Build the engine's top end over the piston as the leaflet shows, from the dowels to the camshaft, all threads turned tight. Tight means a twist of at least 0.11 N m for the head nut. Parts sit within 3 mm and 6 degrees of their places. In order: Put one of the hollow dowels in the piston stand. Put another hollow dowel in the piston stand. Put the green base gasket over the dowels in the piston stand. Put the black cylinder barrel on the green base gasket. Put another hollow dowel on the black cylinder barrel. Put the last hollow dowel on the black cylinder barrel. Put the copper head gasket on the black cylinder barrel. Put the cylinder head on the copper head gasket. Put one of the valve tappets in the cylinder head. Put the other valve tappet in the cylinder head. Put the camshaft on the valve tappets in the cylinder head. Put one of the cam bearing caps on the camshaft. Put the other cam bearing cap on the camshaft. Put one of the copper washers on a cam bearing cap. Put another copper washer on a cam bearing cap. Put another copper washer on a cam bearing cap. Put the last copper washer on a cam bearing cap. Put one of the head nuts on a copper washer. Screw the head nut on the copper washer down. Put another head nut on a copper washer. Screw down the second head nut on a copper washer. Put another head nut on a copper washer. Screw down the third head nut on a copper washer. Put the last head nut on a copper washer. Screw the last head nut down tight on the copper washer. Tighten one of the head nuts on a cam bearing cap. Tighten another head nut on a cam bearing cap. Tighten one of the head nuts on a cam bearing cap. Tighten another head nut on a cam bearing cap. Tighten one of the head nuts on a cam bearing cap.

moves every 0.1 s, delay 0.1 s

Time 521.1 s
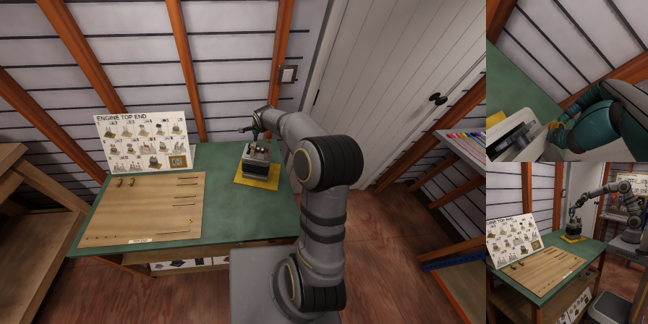C549 R515631397500600502498498600007t515526605i513552606m505538558e535557298

Rt489502500i509499500
Rt489505500i511496500
Rt493506500i507494500
R501500500t500508499i500492499
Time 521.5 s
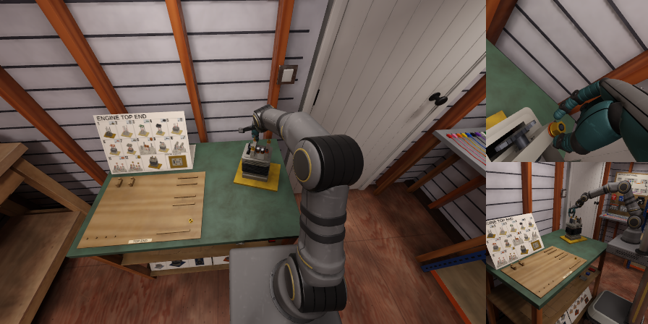C549 R515631397500600502498498600005t504527605i523551606m505538558e535557298

Rt506510498i495489497
Rt509511498i494489497
Rt509507499i496494498
Rt509506499
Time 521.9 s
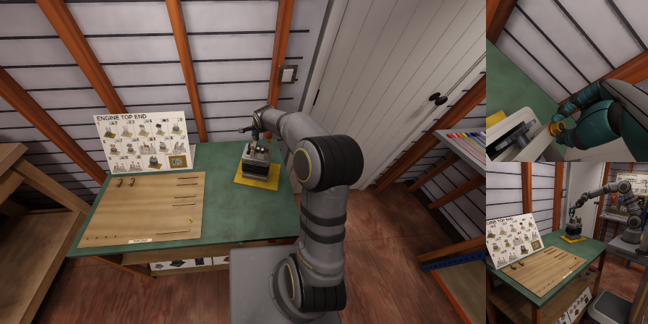C549 R515631397500600502498498600000t505532604i521545605m505538558e535557298

Rt509507498
Rt509508497i497493496
Rt509509497i496492496
Rt509510496
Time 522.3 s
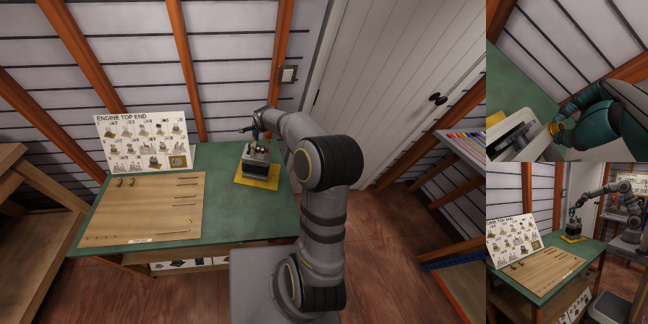C549 R515631397500600502498498600000t508530604i519547606m505538558e535557298

Ri497490496
Rt508511496
hold
Rt503499500i500502500
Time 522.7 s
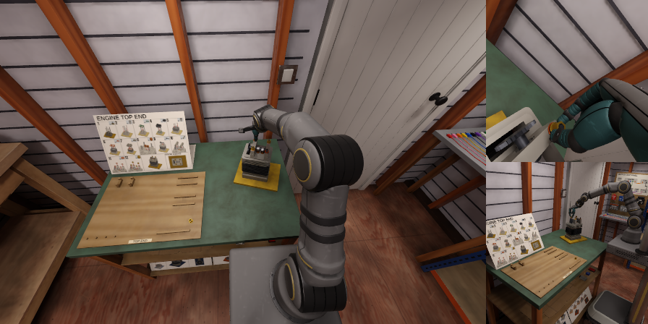C549 R515631397500600502498498600002t513529604i513549605m505538558e535557298

Rt502496500i499505500
Rt501496500
Rt496497500i503503500
Rt491500500i508500500
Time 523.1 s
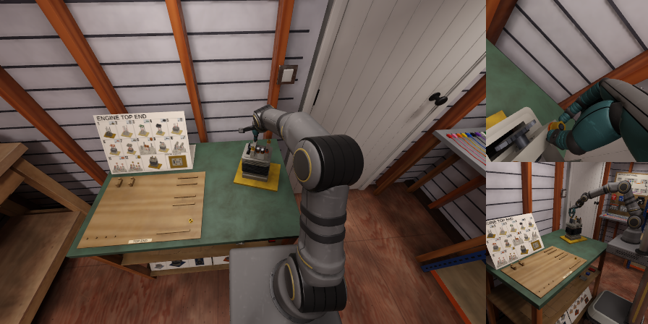C549 R515631397500600502498498600008t515525605i513553605m505538558e535557298

Rt488504500i511496500
Rt491506500i509494500
Rt497507499i502493499
Rt505509499i497491498
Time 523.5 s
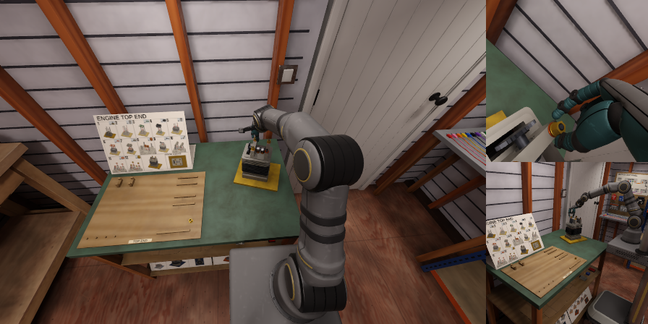C549 R515631397500600502498498600003t503529605i524550606m505538558e535557298

Rt508511498i494489497
Rt510507499i496493498
hold
Rt509507498i497494497
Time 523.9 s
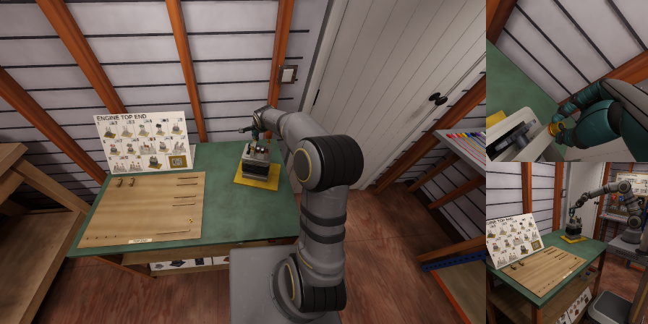C549 R515631397500600502498498600000t506531605i521546605m505538558e535557298

Ri496493497
Rt509509497
Ri496492496
Rt509510496i497491496
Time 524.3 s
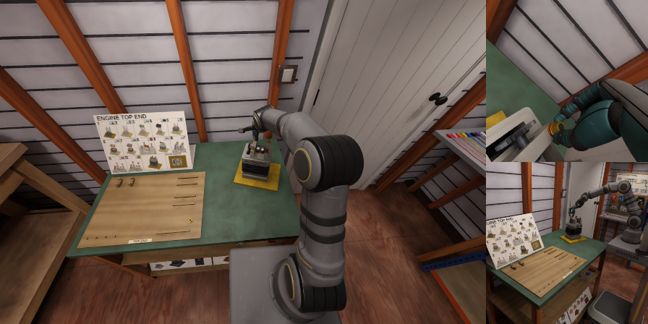C549 R515631397500600502498498600001t508530605i518548606m505538558e535557298

Rt508511496
hold
Rt503500500i499501500
Rt503497499i499503500
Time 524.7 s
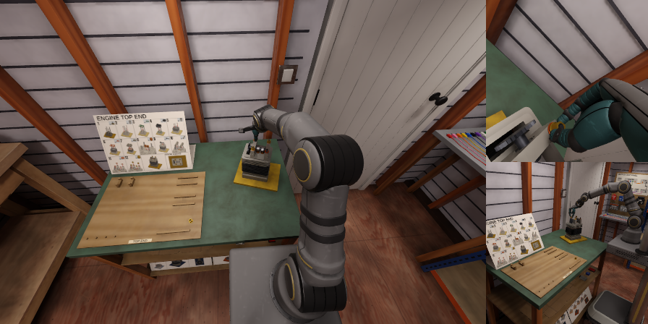C549 R515631397500600502498498600003t513529605i514549605m505538558e535557298

Rt503496499i499504500
Rt499496500i501503500
Rt493498500i506501500
Rt489502500i510498500
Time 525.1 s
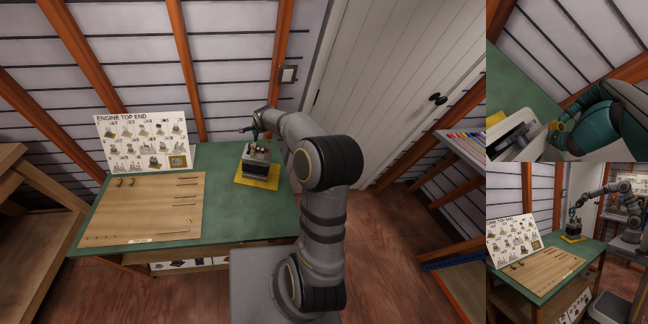C549 R515631397500600502498498600009t515525604i514553606m505538558e535557298

Rt488505500i510495500
Rt494507500i505494500
Rt502509500i499492499
Rt508511499i495489497
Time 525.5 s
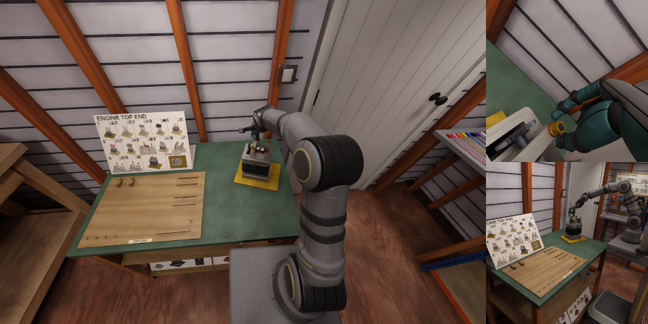C549 R515631397500600502498498600001t503529604i524548606m505538558e535557298

Rt509510498i495489496
Rt509506499i496494498
Rt509506498
Rt509507498i496493497
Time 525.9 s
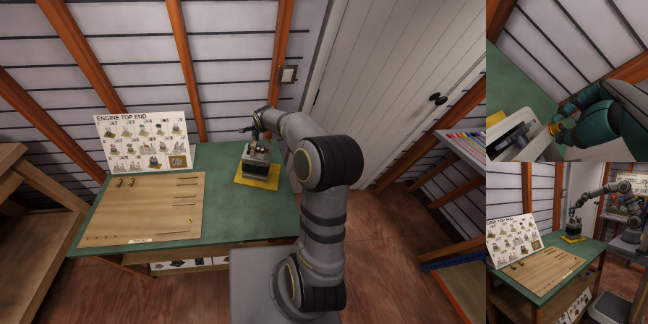C549 R515631397500600502498498600000t506531605i521546606m505538558e535557298

Rt509508497
Rt509509497i497492496
Rt509510496i497491496
hold
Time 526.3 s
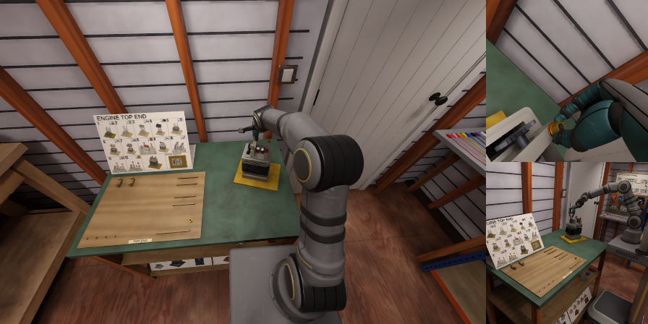C549 R515631397500600502498498600001t509529605i517548606m505538558e535557298

Ri498490496
Rt506512496
Rt504498500i499502500
Rt503495500i499505500
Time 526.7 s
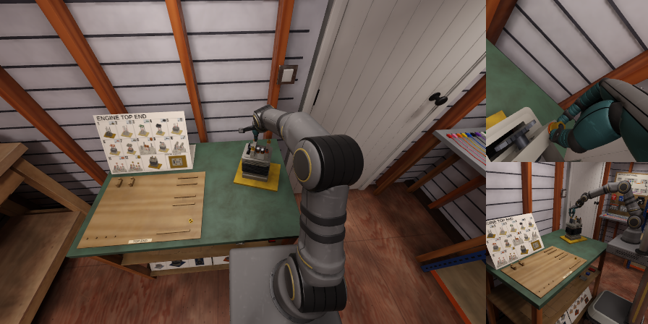C549 R515631397500600502498498600003t513529604i513549606m505538558e535557298

Rt501496500i500504500
Rt495497500i504502500
Rt490501500i509499500
Rt488504500i511496500
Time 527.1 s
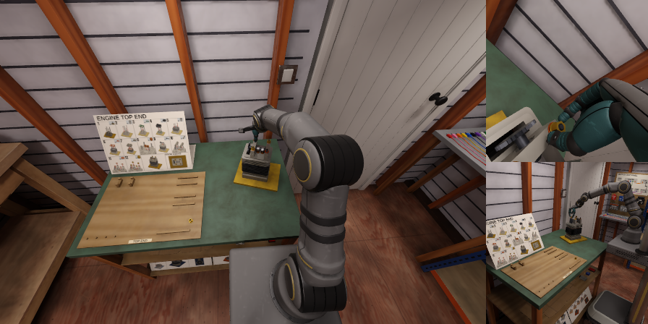C549 R515631397500600502498498600009t513524605i515553606m505538558e535557298

Rt492506500i507495500
Rt499508499i501493499
Rt506510499i496490498
Rt509511498i495489497
